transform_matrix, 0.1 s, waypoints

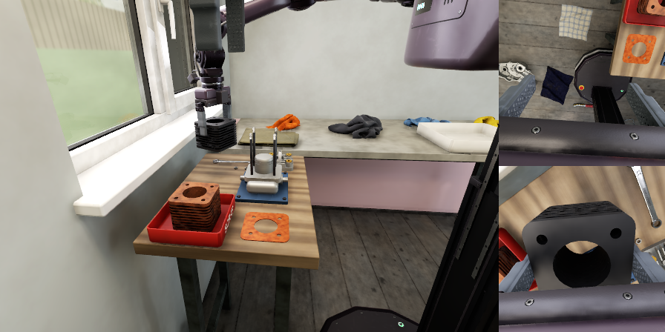R 587 -249 179, 0 0 -100, -44 -90 0, 100. L 434 226 400, 0 0 -100, 0 -100 0, 110. Base. Camera 369 512 383, 14 -91 -40, -99 -14 -2
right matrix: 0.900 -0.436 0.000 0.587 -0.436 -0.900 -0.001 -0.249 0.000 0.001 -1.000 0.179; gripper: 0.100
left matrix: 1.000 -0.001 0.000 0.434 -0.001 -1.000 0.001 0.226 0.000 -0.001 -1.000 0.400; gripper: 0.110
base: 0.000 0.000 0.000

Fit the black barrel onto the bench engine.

right matrix: 0.940 -0.342 0.002 0.554 -0.342 -0.940 -0.001 -0.238 0.002 0.000 -1.000 0.244; gripper: 0.090
left matrix: 1.000 -0.001 0.001 0.433 -0.001 -1.000 0.001 0.226 0.001 -0.001 -1.000 0.400
base: 0.000 0.000 -0.001
